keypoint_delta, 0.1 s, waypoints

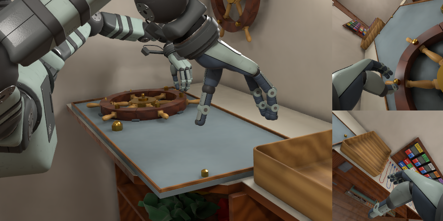R 85 197 660, 0 100 1, 98 0 20, 81, tips 13 -10 103, 18 89 104, 3 90 105, -11 90 102. L 25 357 1549, 1 100 0, -54 0 84, 23, tips 13 -21 105, 20 -57 106, 6 -58 106, -8 -34 55. Base. Camera 438, -2 27 96, 100 7 0

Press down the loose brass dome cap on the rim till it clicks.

R500500499501500501501500501 L502500499503500494497500502t500496500i500504500m500505500r500500499 B500500500
